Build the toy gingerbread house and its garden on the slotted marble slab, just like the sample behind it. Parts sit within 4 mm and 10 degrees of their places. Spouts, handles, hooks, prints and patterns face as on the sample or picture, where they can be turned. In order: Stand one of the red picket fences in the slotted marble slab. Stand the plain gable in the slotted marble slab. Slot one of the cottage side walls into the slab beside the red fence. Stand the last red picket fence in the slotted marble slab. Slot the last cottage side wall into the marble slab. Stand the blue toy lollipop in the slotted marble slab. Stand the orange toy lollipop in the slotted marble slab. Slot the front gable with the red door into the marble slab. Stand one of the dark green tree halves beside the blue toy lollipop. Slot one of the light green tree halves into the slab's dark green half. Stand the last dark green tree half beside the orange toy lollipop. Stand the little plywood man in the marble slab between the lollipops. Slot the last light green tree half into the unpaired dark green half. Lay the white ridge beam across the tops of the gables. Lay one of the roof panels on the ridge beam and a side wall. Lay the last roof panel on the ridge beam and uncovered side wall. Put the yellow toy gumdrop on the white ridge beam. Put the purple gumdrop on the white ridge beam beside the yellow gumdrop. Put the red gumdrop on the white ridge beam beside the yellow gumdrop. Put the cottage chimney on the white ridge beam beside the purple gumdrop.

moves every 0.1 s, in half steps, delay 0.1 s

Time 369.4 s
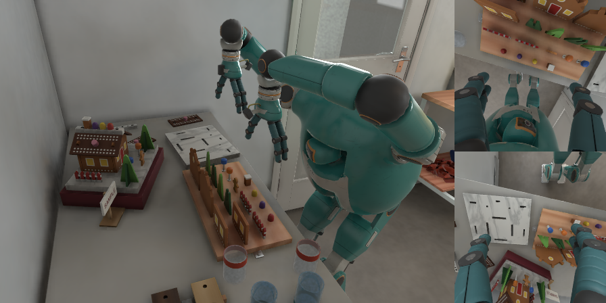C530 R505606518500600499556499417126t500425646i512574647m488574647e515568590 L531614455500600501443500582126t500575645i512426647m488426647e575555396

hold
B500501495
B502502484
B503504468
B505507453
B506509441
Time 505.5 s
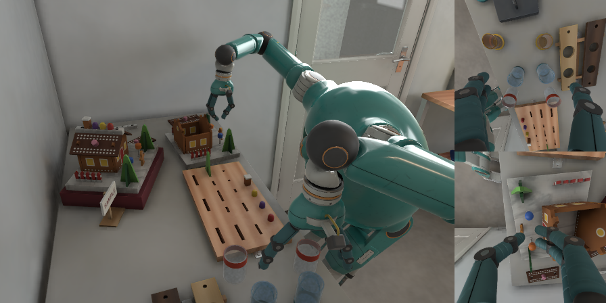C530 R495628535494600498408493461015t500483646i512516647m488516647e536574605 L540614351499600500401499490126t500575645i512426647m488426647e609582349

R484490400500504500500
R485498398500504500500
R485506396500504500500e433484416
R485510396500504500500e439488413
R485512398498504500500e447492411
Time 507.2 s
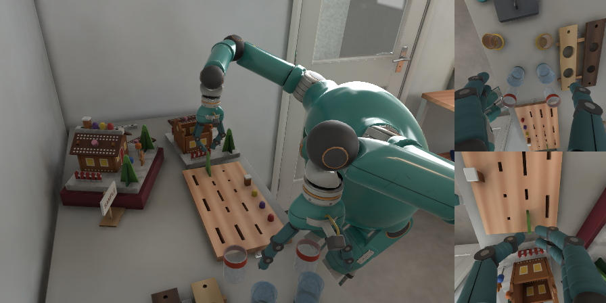C530 R488635489495600498406494466015t500483646i512516647m488516647e507572563 L540614351499600501401499490126t500575645i512426647m488426647e609582349

R500546500
R500552500
R500548500e494514498
R500534500
R500516500
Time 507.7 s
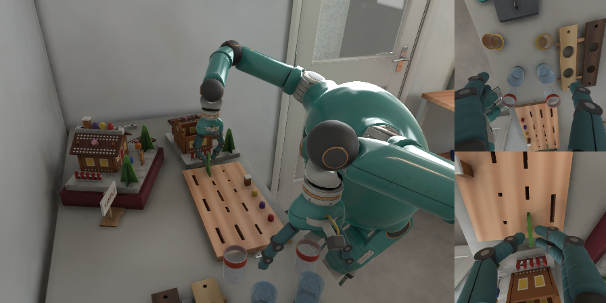C530 R488646489495600498406495466015t500483646i512516647m488516647e505576563 L540614351499600501401499490126t500575645i512426647m488426647e609582349

hold
hold
Rt500505500i500495500m500496500
Ri500494500m500495500
Rt500505500m500495500
Rt500505500i500494500m500495500
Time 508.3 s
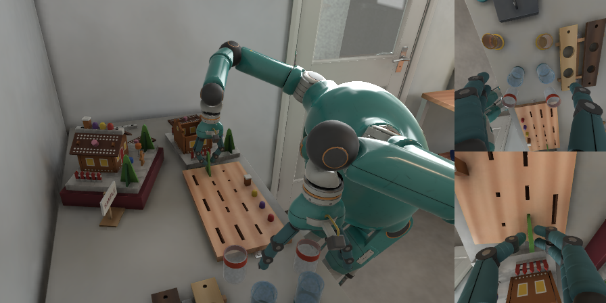C530 R488648489495600498406494466008t500487646i512512647m488512647e505577563 L540614351499600501401499490126t500575645i512426647m488426647e609582349

Rt500505500i500494500m500495500
Rt500503500i500494500m500495500
Rt500504498i500496498m500497499
Rt500512494i500490495m500491496
Rt500520489i500485492m500486493
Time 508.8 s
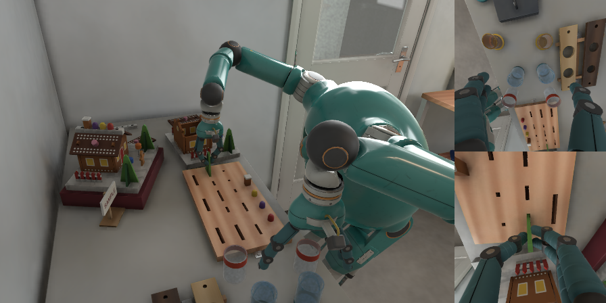C530 R488648489495600498406494466002t500489646i512508647m488508647e505577563 L540614351499600501401499490126t500575645i512426647m488426647e609582349

Rt500522488i500483491m500485492
R502498500m500484492
R500486500
R500468500m500485493
R500444504500506500500
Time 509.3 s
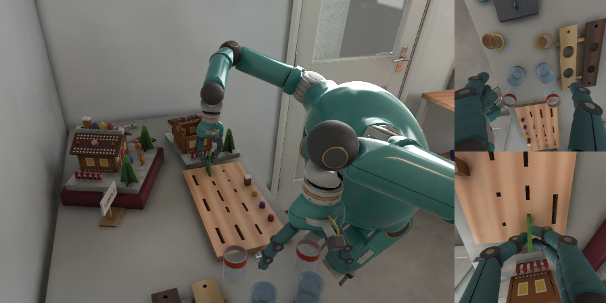C530 R488644489495600498406494466000t500490645i512507647m488508646e505575563 L540614351499600501401499490126t500575645i512426647m488426647e609582349

R499424512500512500500
R497412530500518500500
R496410550500526500500e532460543
R496422566500534500500e536466549
R496440576500538498500e537478557
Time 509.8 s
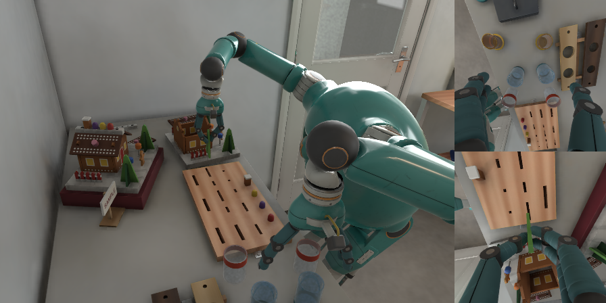C530 R488624497494600498402494482000t500490645i512507647m488508646e513566572 L540614351499600501401499490126t500575645i512426647m488426647e609582349

R495458580500538498500
R495466580500540500500
R495476582502540500500
R495482582502538500500
R495486580500538500500
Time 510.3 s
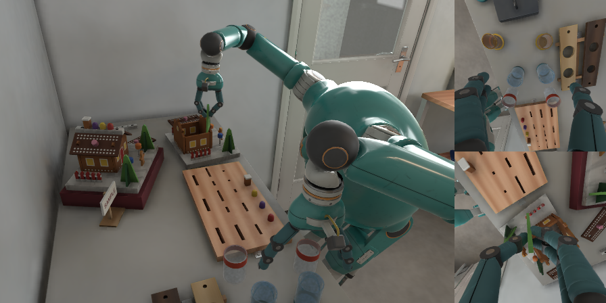C530 R486614521494600501403494522000t500490645i512507647m488508646e522566588 L540614351499600501401499490126t500575645i512426647m488426647e609582349

R495488580500540500500
R495488582502540500500e540504544
R495488582502538500500
R495488580500538500500
R495490580500538498500
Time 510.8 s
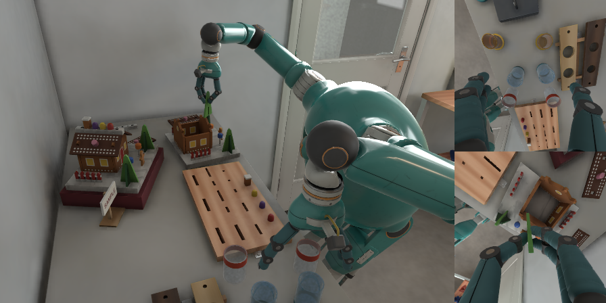C530 R485611541495600502415494553000t500490645i512507647m488508646e533568600 L540614351499600501401499490126t500575645i512426647m488426647e609582349

R495496582500540498500
R495502582502540500500
R495512582502538500500
R495524578502538500500
R496546566500534500500
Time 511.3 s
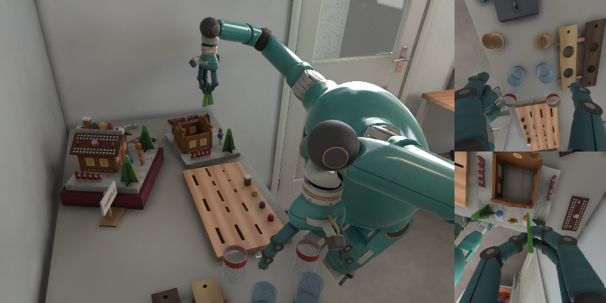C530 R483613565497600504443495582000t500490645i512507647m488508646e542573608 L540614351499600501401499490126t500575645i512426647m488426647e609582349

R496564552500526500500
R499560530502516500500
R499544510
R500524502500502500500
hold
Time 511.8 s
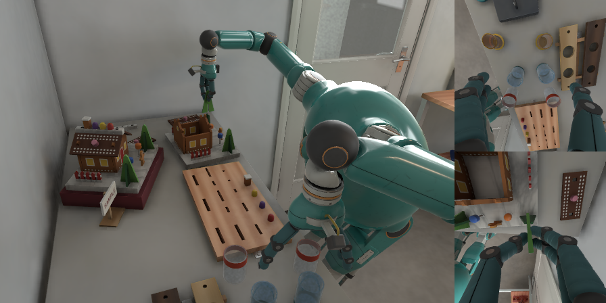C530 R483625573498600505455495589000t500490645i512507647m488508646e546577612 L540614351499600501401499490126t500575645i512426647m488426647e609582349

hold
hold
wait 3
R500504500500502502500
R500510500500504502500
R502518500
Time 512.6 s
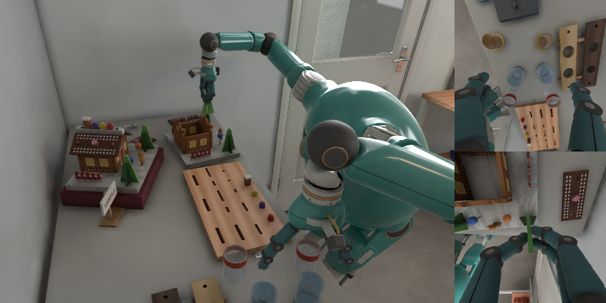C530 R483626573497600505456494590000t500490645i512507647m488508646e546577612 L540614351499600501401499490126t500575645i512426647m488426647e609582349

R502524500
R500532500
R500540500
R500540500
R500532500
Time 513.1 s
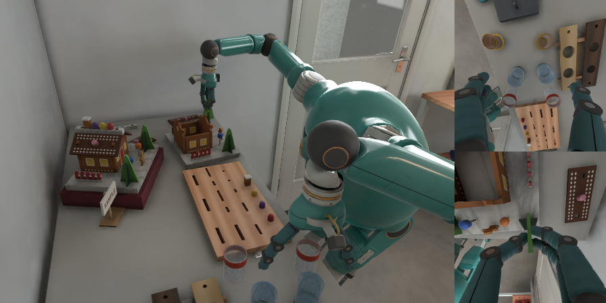C530 R483634573497600505456494590000t500490645i512507647m488508646e547578613 L540614351499600501401499490126t500575645i512426647m488426647e609582349

R500526500
R502524500
R502518500
hold
hold
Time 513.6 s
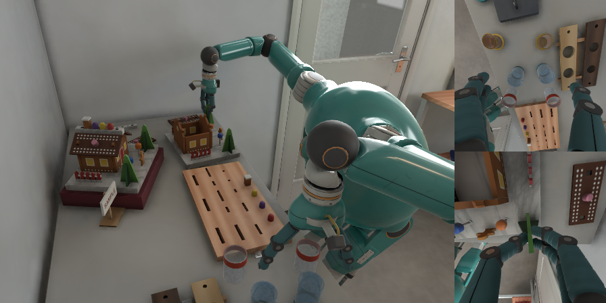C530 R483639573497600505457494590000t500490645i512508647m488508646e547579613 L540614351499600501401499490126t500575645i512426647m488426647e609582349

R500502500
Rt500516492i500487494m500488494
Rt500505498i500496499m500496499
Rt500499500i500501500m500501500
Rt500498500i500502500m500502500
Rt500497500i500503500m500503500
Rt500496500i500504500m500504500
Rt500495500i500506500m500505500
Rt500497500
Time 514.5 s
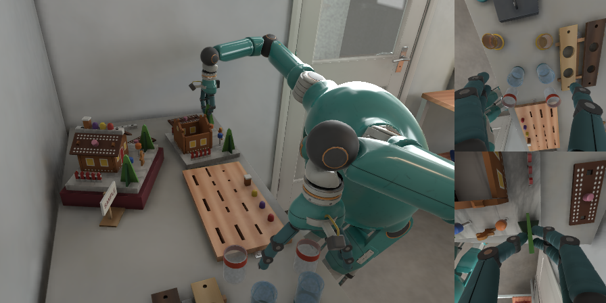C530 R483639573497600505457495590008t500486645i512512647m488512647e547579613 L540614351499600501401499490126t500575645i512426647m488426647e609582349

Ri500503500
hold
R500496500t500499500m500501500
R500484500
R498468500
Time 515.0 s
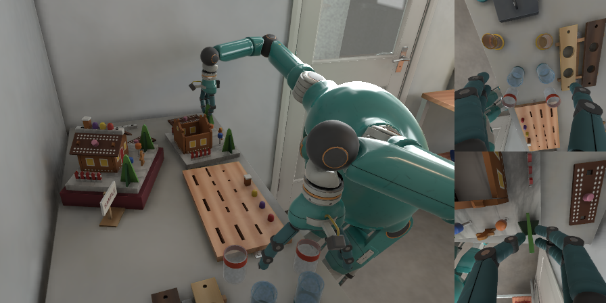C530 R483638573497600505456495590015t500484645i512515647m488515647e547579613 L540614351499600501401499490126t500575645i512426647m488426647e609582349

R500456500
R500452498
R502460496
R505474490
R505490484
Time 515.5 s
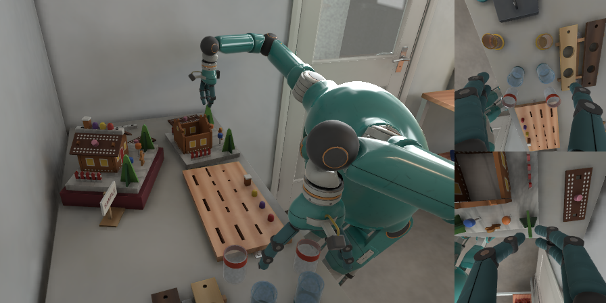C530 R483628572497600504456495590015t500483645i512515647m488516647e546578612 L540614351499600501401499490126t500575645i512426647m488426647e609582349

R507504483
R505516486
R502524494e502496500
R500528498
R500528500i500501500
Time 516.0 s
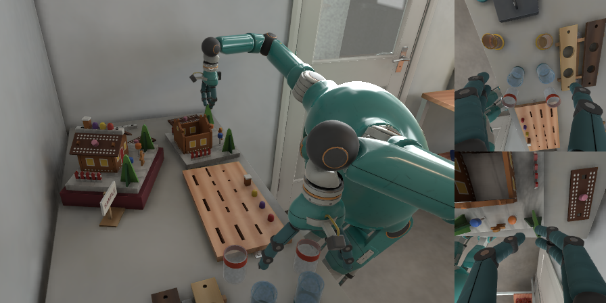C530 R484630569496600505456494590015t500483645i512515647m488515646e546577612 L540614351499600501401499490126t500575645i512426647m488426647e609582349

R502532500
R502530500
R500520500m500501500
Ri500501500
R500508502i500502500m500502501
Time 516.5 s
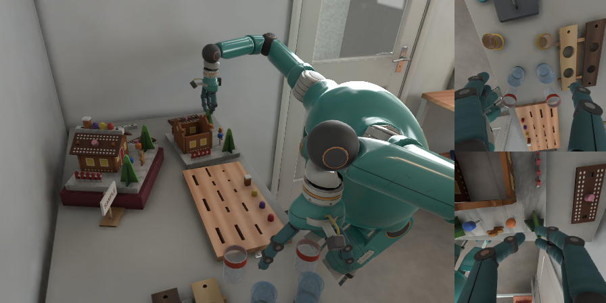C530 R485635569496600505456494590015t500483645i512515646m488515646e546578612 L540614351499600501401499490126t500575645i512426647m488426647e609582349

hold
R500504502t500495500i500507500m500507501
R500490500t500494500i500510501m500510502
R494474499i500510500m500510501
R465466489i500505501m500506501
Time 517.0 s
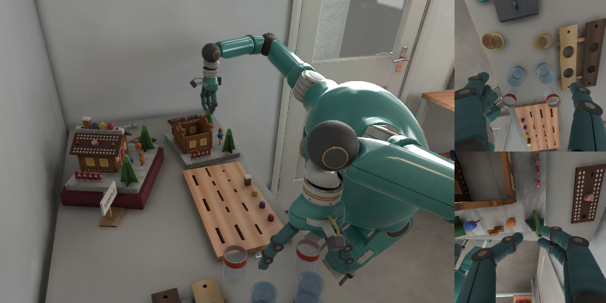C530 R484633569497600505457494590028t500478645i512523646m488523647e546577612 L540614351499600501401499490126t500575645i512426647m488426647e609582349

R434468478502500502500i500499500m500500499
R410476468506500502500e425478443
R397484465506502502500m500497500e418478431
R393488465506500502500m500498500e420484425
R395494465506500502500
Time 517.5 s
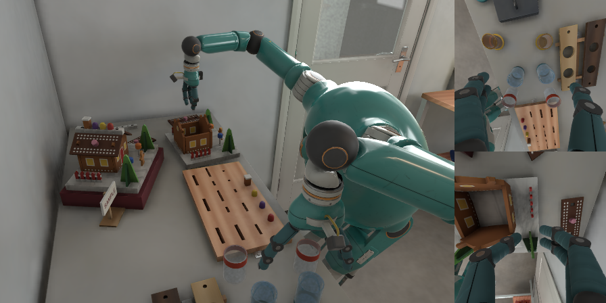C530 R458626560496600509457490590028t500477645i512523647m488522647e526573596 L540614351499600500401499490126t500575645i512426647m488426647e609582349

R400498467508500505500
R410502470506500504500
R434508478504500504500
R459512486
R480508494502500502500
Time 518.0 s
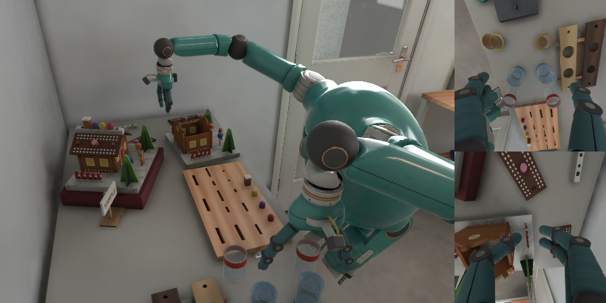C530 R440628553494599512457487589028t500477645i512522647m488522647e512575578 L540614351499600500401499490126t500575645i512426647m488426647e609582349

R494504499
hold
hold
hold
B506496500
B516489500
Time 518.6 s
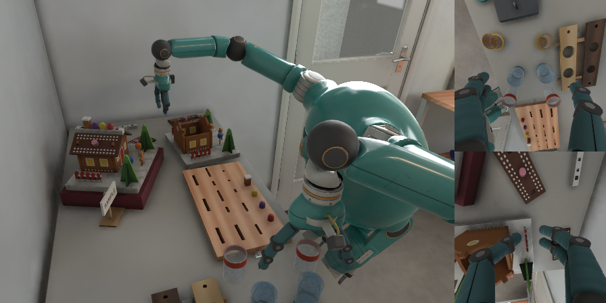C530 R439628554493599512457486589028t500477645i512522647m488522647e511575578 L540614351499600501401499490126t500575645i512426647m488426647e608582349

B527481499
B536475498
B543470498
B546468499
B547468499
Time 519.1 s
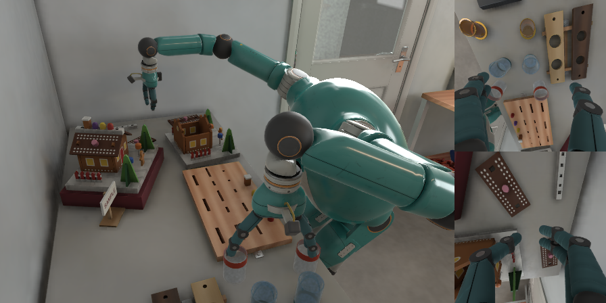C530 R420628563493599512458486590028t500477645i512522647m488522647e489575589 L520614360499600501401499490126t500575645i512426647m488426647e586582360

B544470499
B539473499
R502498498 B531478499
B521485499
B510493499
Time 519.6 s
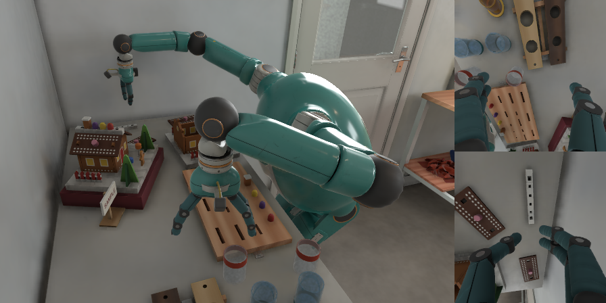C530 R397629575494599512458486590028t500477645i512522647m488522647e469575599 L496614372500600500400500490126t500575645i512426647m488426647e564582370

hold
hold
hold
hold
hold
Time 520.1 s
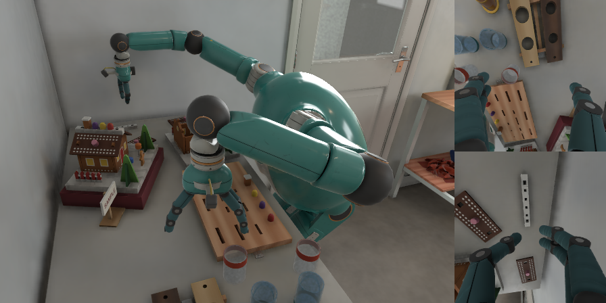C530 R396628576493599512458486590028t500477645i512522647m488522647e468575599 L495614372499600501400499490126t500575645i512426647m488426647e564582370

hold
hold
R490500497
R477504492
R463522485502500500500
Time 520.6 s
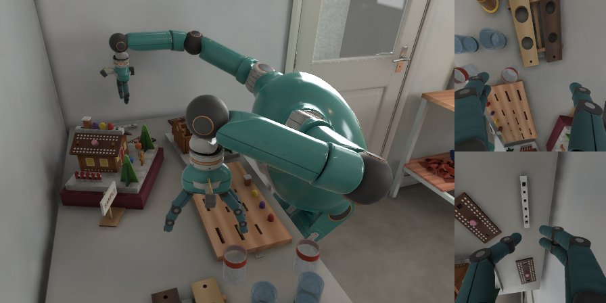C530 R394628575494599512458486590028t500477645i512522647m488522647e466576597 L495614372499600501400499490126t500575645i512426647m488426647e564582370

R451540482504500502500
R445562481504500502500
R449574484
R465578489502500500500
R479572492502500502500
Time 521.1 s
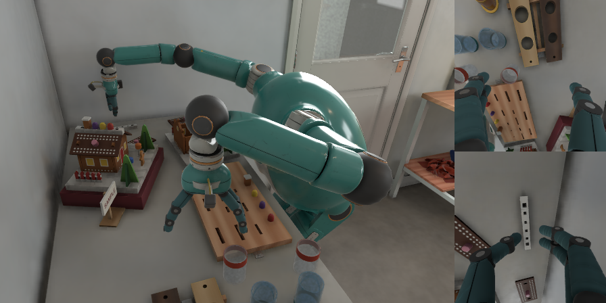C530 R381647571493599515459484590028t500477645i512522647m488522647e458588581 L494614372499600500400499491126t500575645i512426647m488426647e564582370

R490554497
R496536500
R500518500
hold
R500500500
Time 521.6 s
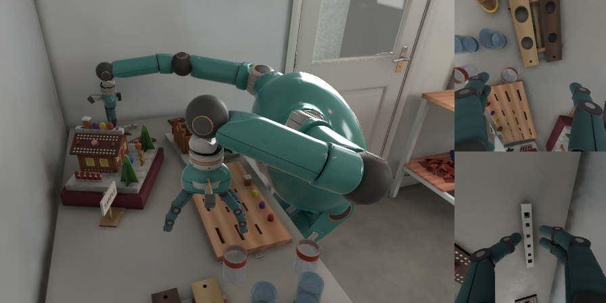C530 R380654570492599515459483590028t500477645i512522647m488522647e457592581 L495614372499600501400499491126t500575645i512426647m488426647e564582370

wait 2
R502516502
R504530502500500498500
R502536502e498512496
R500530498
R500516498
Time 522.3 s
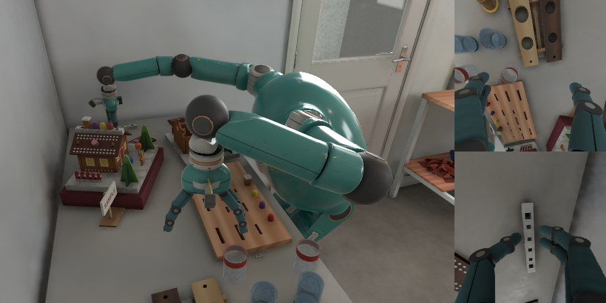C530 R381661570493599515459484590028t500477645i512522647m488522647e457595580 L494614372499600501400499490126t500575645i512426647m488426647e564582370

R500506500
hold
Rt500504500i500496500m500496500
Ri500495500m500495500
Rt500504500i500495500m500495500
Rt500504500i500495500m500495500
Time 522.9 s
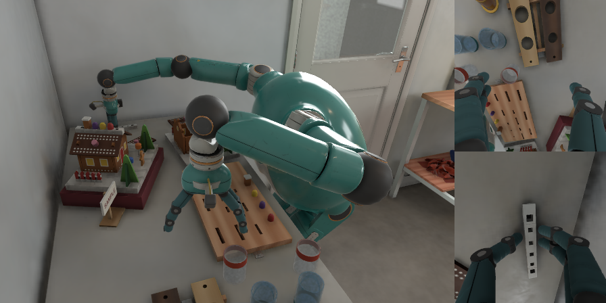C530 R381661570493599515459484590020t500481645i512518647m488518647e457595580 L495614372499600501400499491126t500575645i512426647m488426647e564582370

Rt500504500i500495500m500495500
Rt500504500i500495500m500495500
Rt500501500i500499500m500499500
Rt500505498i500496498m500496498
Rt500510496i500493497m500493497
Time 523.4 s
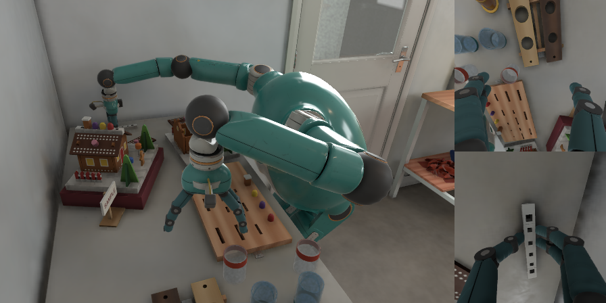C530 R381661570493599515459484590015t500483646i512516647m488516647e457595580 L495614372499600501400499491126t500575645i512426647m488426647e564582370

Rt500513495i500490496m500490496
R500498500t500512495i500491497
R502486498t500512495
R506470497i500491497m500490497
R521452490t500512495
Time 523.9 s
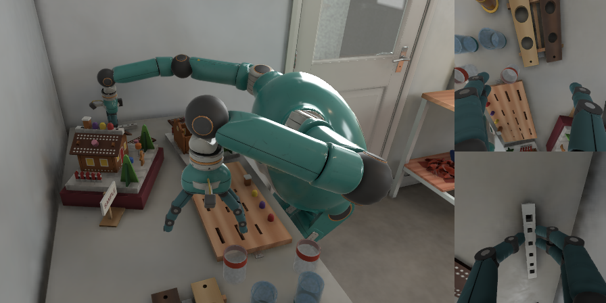C530 R381658570493599515459484590013t500484645i512515646m488515646e457594581 L494614372499600501400499491126t500575645i512426647m488426647e564582370

R540438483
R560438475
R575446468500498500500e535442557
R585454463
R588460461
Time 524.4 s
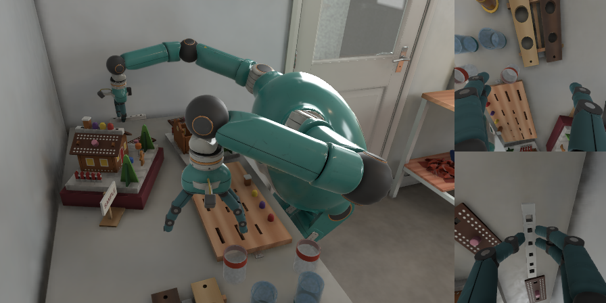C530 R400642562492598515458483589013t500484645i512515646m488514647e465579596 L495614372499600501400499491126t500575645i512426647m488426647e564582370

R590464459
R592468460
R592470460
R592470460e523472518
R590470459498498498500e519474512
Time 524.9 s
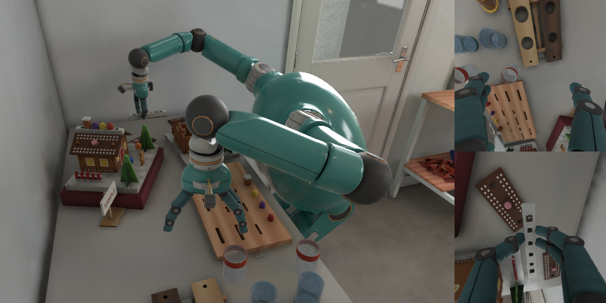C530 R425633552492598515457482589013t500484645i512515646m488514647e472572604 L495614372499600501400499490126t500575645i512426647m488426647e564582370

R590470459e517474507
R592470460
R592468460
R592472460
R590474459500498498500
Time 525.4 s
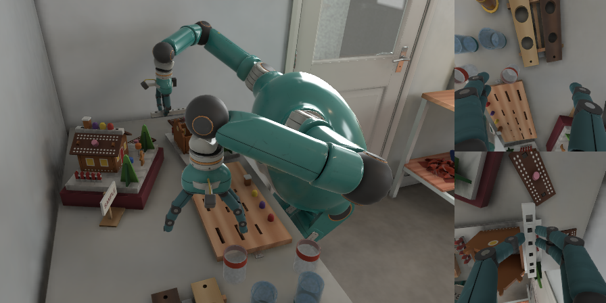C530 R450625541492598515457483588013t500484645i512515646m488514647e476565605 L495614372499600501400499491126t500575645i512426647m488426647e564582370

R583478463
R573484468e504474480
R552498476
R531508487
R512508495
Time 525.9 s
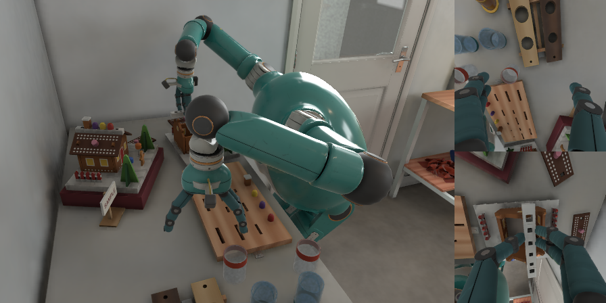C530 R465624535492598515456483588013t500484645i512515646m488514647e476560600 L495614372499600501400499491126t500575645i512426647m488426647e564582370

R502504498
hold
R500500500
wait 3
R500500500500500498500
R498500500498500496500
